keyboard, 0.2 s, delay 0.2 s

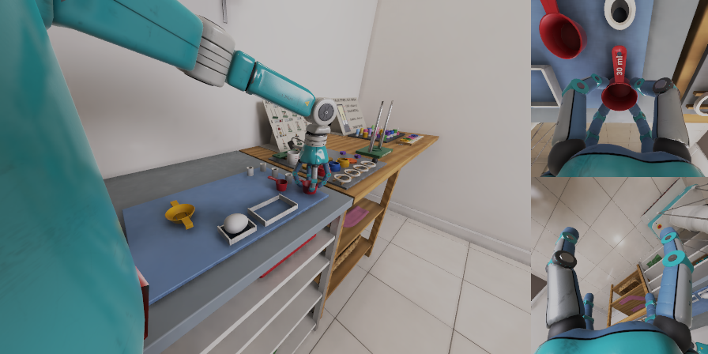R 506 -56 -173, 0 100 0, -64 0 77, 126, tips 0 -73 123, 72 0 123, 0 72 123, -72 0 123. L 139 253 491, 0 100 0, 8 0 100, 41, tips 0 27 123, 27 0 123, 0 -27 123, -27 0 123. Base. Head 50 25. Camera 291, 0 42 91, 100 0 0

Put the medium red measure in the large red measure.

L> a29 r28 w1 e7 x15
